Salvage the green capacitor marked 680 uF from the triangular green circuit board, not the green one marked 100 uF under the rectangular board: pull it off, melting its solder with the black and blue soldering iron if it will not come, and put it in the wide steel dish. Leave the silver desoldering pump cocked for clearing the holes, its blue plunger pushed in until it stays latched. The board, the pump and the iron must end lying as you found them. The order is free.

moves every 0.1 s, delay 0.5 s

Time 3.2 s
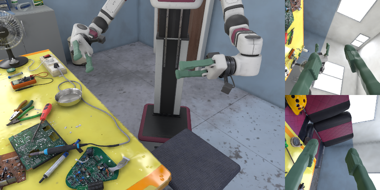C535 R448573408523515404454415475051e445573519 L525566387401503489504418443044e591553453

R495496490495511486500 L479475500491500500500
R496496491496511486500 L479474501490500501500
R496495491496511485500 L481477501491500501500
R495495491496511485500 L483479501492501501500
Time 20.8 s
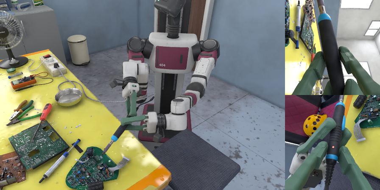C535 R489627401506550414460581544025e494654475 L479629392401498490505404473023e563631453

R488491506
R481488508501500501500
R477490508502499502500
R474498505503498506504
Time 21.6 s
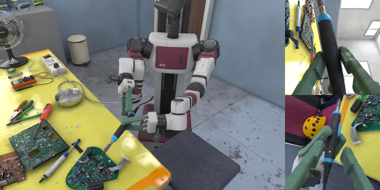C535 R481623404506551414459579545032e483651473 L480629392401498490505404473023e563631453

R468517499506495515500 L514506510495503497500
R468517499506495515500 L522509515493504497500
R467517499506495515500 L526511518491505497500
R467517499506496515500 L526512519491506496500
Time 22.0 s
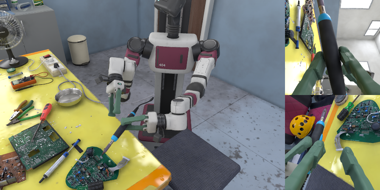C535 R469627404501558419444568548033e472651475 L479629392401498490505404473023e563632453

R467517499506496515500 L526512519491506496500
R468517499506496515500 L526513518491506496500
R468517499506495515500 L525515518491506496500
R468516499506495515500 L523518517492506496500
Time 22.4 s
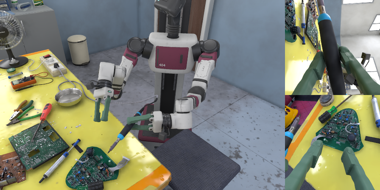C535 R453636403492566425425546548036e458650480 L488633398400502494499401483023e568642457

R469516499506496515500 L522522516492506497500
R473513499505497513500 L521524515493505497500
R480510499503498510500 L520524514493505497500
R488506500502498506500 L519524514493505497500
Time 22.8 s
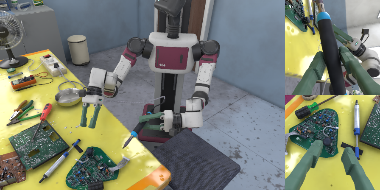C535 R440643403483570430415526546036e454650483 L498638404400507500493400496023e573649461

L519524513493504497500
R499500500500500501500 L518523512494504497500
L515519510495504497500
L510512507
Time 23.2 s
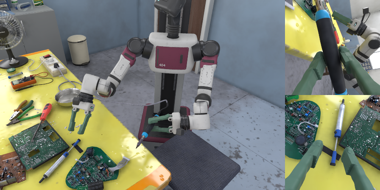C535 R426650402473571435409503541036e451649485 L509649412401513506488401509023e581658466

L504505503499501499500
L501501501
L500499500
hold
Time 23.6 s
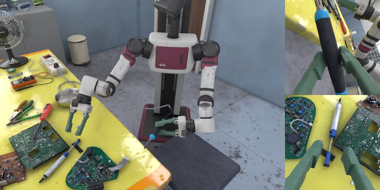C535 R425651402472571436408500540036e451649485 L516659417402518510485403519023e586662470

hold
hold
hold
hold
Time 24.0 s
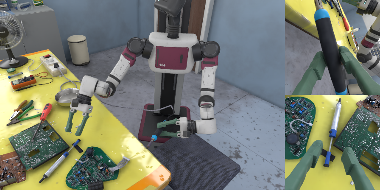C535 R425651402472571436409500540036e451649485 L517660418402518511484403520023e587663471

hold
hold
hold
hold
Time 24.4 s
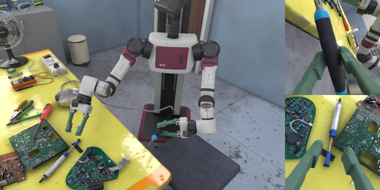C535 R425651402472571436409500540036e451649485 L517660418402518511484403520023e587663471

hold
hold
hold
hold
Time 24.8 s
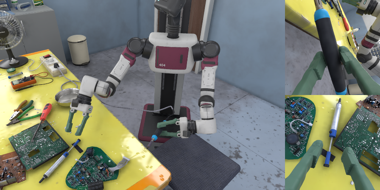C535 R425651402472571436409500540036e451649485 L517660418402518511484403520023e587663471

hold
R501510500500500500488
R501522500
R500527500
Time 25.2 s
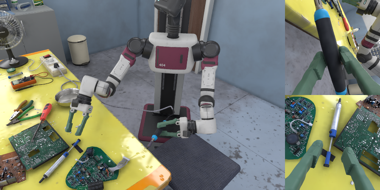C535 R425651402472571436409500540036e451649485 L517660418402518511484403520023e587663471

R500525501
R500519501
R501514500
R501512500
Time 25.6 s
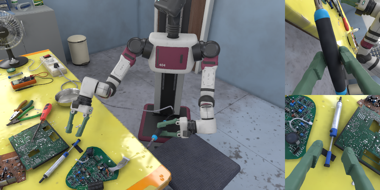C535 R425656402472571436409500541036e452652486 L517660418402518511484403520023e587663471

R500511501
R500507500
R500502500
hold
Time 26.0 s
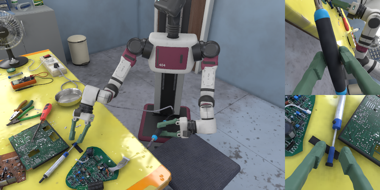C535 R425665402472571436409500540024e454656489 L517660418402518511484403520023e587663471

R500502500500500499476
hold
hold
hold
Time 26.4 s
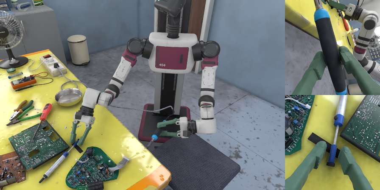C535 R425667402471571435409500540024e455657490 L517660418402518511484403520023e587663471

hold
hold
hold
hold
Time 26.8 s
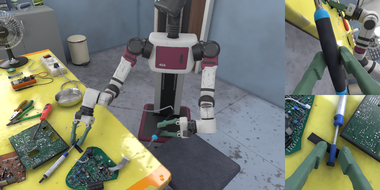C535 R425667402471571435409500541019e455657490 L517660418402518511484403520023e587663471

R501499500
R501488500
R500475500500500500500
R500466501
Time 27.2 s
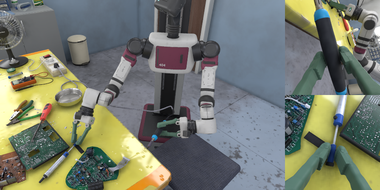C535 R425667402472571435409500541009e455657490 L517660418402518511484403520023e587663471

R501463502500499500500
R503458505500497500500
R504452508500496500500
R504448509501495500500
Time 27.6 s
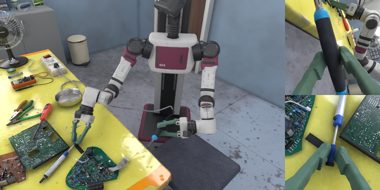C535 R425662402472571436409500541009e454655489 L517660418402518511484403520023e587663471

R505447510501495500500
R505447510501495499500
R504450509501495499500
R503460508500496500500
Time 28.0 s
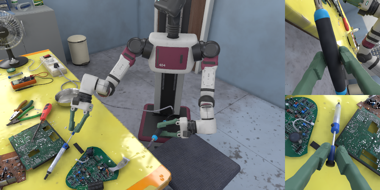C535 R426644404474571434407500537009e448647485 L517660418402518511484403520023e587663471

R502472505500497500500
R501485502
R501495501
hold
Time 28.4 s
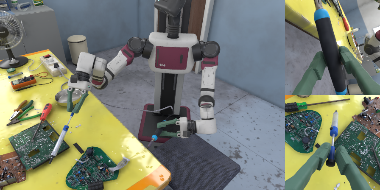C535 R428624408479572434405500531009e442635482 L517660418402518511484403520023e587663471

hold
R500500500498507494500
R500500500496514487500
R500500500494521481500
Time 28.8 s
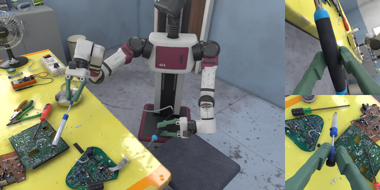C535 R429614410481572434404500527009e438626481 L517660418402518511484403520023e587663471

R500499500493526476500
R500499500492530472500
R500499500491533469500
R500500501491534468500
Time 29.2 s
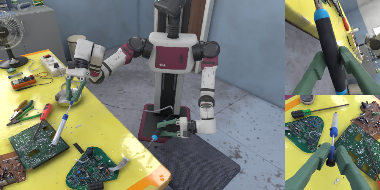C535 R429614410481572434406507534009e438626481 L517660418402518511484403520023e587663471

R500500501491535468500
R501499500491535468500
R501499500491535468500
R500499500491534468500
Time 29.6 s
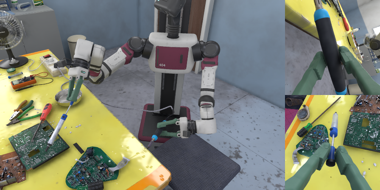C535 R429614410481572433438544565009e438626481 L517660418402518511484403520023e587663471

R500500500491535468500
R500500501491535468500
R501499500491535468500
R500499500491534467500
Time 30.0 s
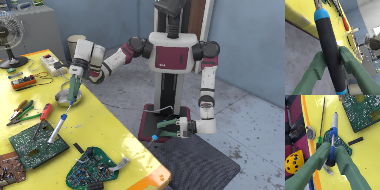C535 R429614410481572433505569573009e438626481 L517660418402518511484403520023e587663471

R500500500491534468500
R500500501492532471500
R500499501493528474500
R500499500494523479500
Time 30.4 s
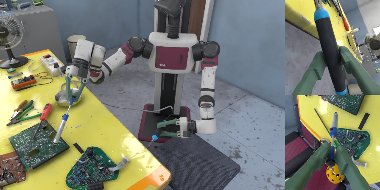C535 R429614410481572433575554537009e439626480 L517660418402518511484403520023e587663471

R500500499496517484500
R499501494502510490500
R498502488507505494500
R498503482512503496500
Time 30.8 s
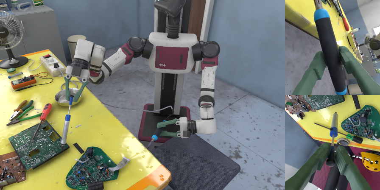C535 R429614410481572433598520494009e438626481 L517660418402518511484403520023e587663471

R498504478514503496500
R499504478514503497500
R499504481513503498500
R499506488508502499500
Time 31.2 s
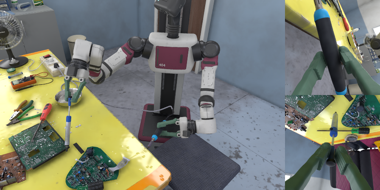C535 R428615407483577438596499471009e442623476 L517660418402519510484403520023e587663471

R500510494503500500500
R499513497
R498514497
R498518497
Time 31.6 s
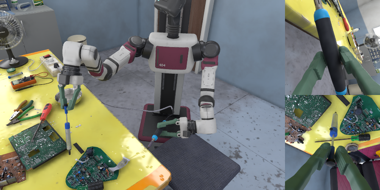C535 R427617398486589458594499467009e455608464 L517660418402518510484403520023e587663471

R498521497
R498522497
R499522497502500499500
R499523497
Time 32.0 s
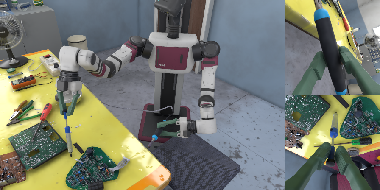C535 R427620396486590459594500466009e457607463 L517660418402518511484403520023e587663471

R498524497
R498519497
hold
R499512499
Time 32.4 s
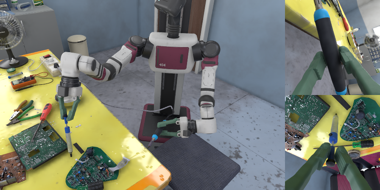C535 R427626395485590459594500466009e456612463 L518660418402518511484403520023e587663471

hold
hold
R500500500
R501487502
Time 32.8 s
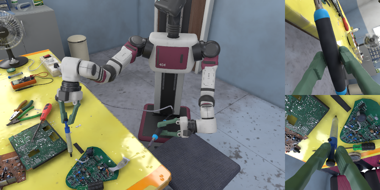C535 R426630395485590459594500466009e456614464 L518660418402518510484403520023e587663471

R504480503
R507477506500499501500
R505485505501492504500
R501495502502483508500
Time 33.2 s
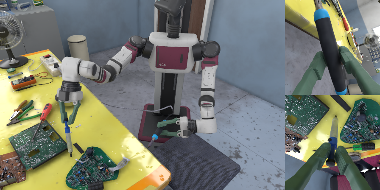C535 R427629395486590460594500466009e456613463 L518660418402518510484403520023e587663471

R500500500504474511500
R500500500505467514500
R501499500506462517500
R500499500506459518500
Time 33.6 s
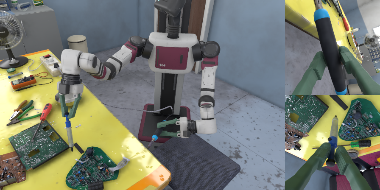C535 R429621396486591460596502471009e457609463 L518660418402518510484403520023e587663471

R500500500506457519500
R500500500506456519500
R501500501507456519500
R500499501507456519500
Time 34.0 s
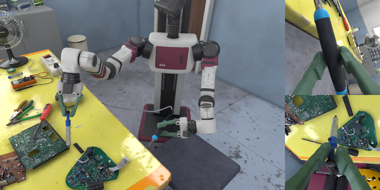C535 R429622396486591460597520511009e457609463 L517660418402518511484403520023e587663471

R500499500506456520500
R500499500506456520500
R500500500506456519500
R500500500507456519500
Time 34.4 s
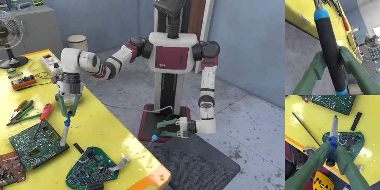C535 R429622396486591461554540574009e457608463 L517660418402518511484403520023e587663471

R500500501507456519500
R501499500506457519500
R500499500505460518500
R500499500505464516500
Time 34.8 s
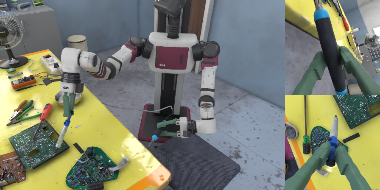C535 R429622396486591460483537591009e457609463 L517660418402518511484403520023e587663471

R500500501504471513500
R500501500503479510500
R499508498499490507500
R498516496493500505500
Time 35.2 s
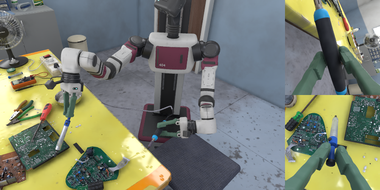C535 R429622396486591460423516562009e457609463 L517660418402518511484403520023e587663471

R496525494489504505500
R495529493487505505500
R495531493486506506500
R495531493486506506500
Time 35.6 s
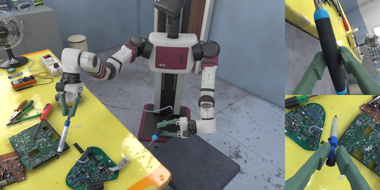C535 R428622396485590460406500535009e457609463 L517660418402518511484403520023e587663471

R495529493486506506500
R496527494487505506500
R497522496490504505500
R498515497493503503500
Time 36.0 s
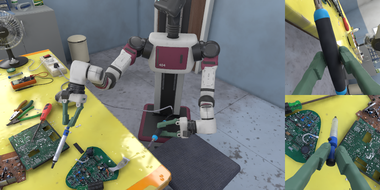C535 R426635393473579445409499542009e455630469 L517660418402519511484403520023e587663471

R499507499496501502500
hold
R500500500
hold
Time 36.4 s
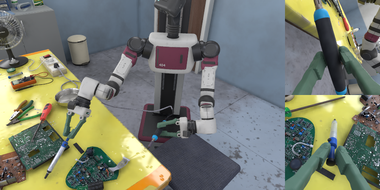C535 R424647390463565434413500549009e459645476 L517660418402519511484403520023e587663471

R500501500
R501511503
R503522505
R503526505
